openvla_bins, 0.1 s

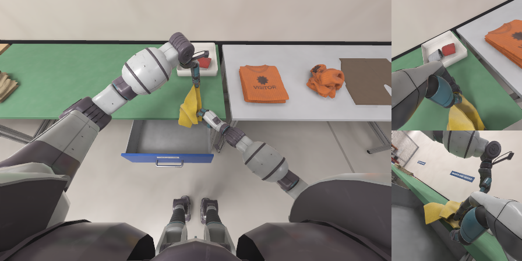R 35 -75 830, -43 -13 89, -47 -81 -34, 24, tips 21 34 153, 30 83 155, 6 74 155. L 7 -274 775, 17 67 73, -6 74 -67, 0, tips 22 -47 154, 30 -62 155, 6 -61 153. Base. Head 0 63. Camera 1514, 0 -45 -89

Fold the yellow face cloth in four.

128 128 127 128 128 128 47 128 128 128 128 127 128 128 129 128 128 128 128 128 128 128 1 128 128 128 128 128 128 128 128 128 128 128 128 128 128
